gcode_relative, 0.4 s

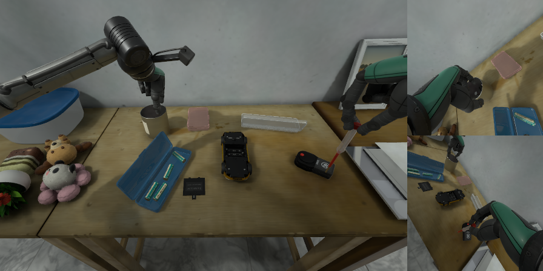R 479 -230 224, 2 -1 -100, 85 52 1, 3, tips 15 38 124, 24 55 125, 7 57 125, -10 43 56, -22 42 51. L 660 175 140, 1 6 -100, -99 -10 -2, 25, tips 15 -19 125, 15 -75 125, 6 -43 74, -10 -40 66, -22 -39 60. Base. Head 5 25. Camera 223 7 418, 74 7 -67, 8 -100 -2

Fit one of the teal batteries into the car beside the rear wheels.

T1 G91 G1 X0.0 Y0.0 Z0.0 A0.0 B0.0 C0.0 S0.0
T2 G91 G1 X-71.4 Y-34.8 Z-14.8 A15.0 B1.9 C-8.1 S39.9
T2 M100 (thumb) 0.0 3.6 0.1
T2 M100 (index) 0.6 -3.3 0.0
